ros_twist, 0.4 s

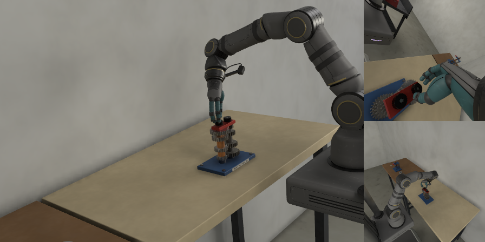R 448 108 165, 0 -1 -100, -40 91 -1, 30, tips 13 17 104, 20 60 105, 5 61 105. Base. Camera -443 1202 624, 66 -69 -31, -74 -66 -11

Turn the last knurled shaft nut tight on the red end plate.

twist: {linear: {x: 0.002, y: -0.001, z: -0.020}, angular: {x: 0.00, y: 0.00, z: 1.76}}
gripper: {position: 0.030}
thumb: {thumb_x: 0.000, thumb_y: 0.000, thumb_z: 0.000}
index: {index_x: 0.000, index_y: 0.000, index_z: 0.000}
middle: {middle_x: 0.000, middle_y: 0.000, middle_z: 0.000}
cmd_vel: {linear: {x: 0.000, y: 0.000}, angular: {z: 0.000}}
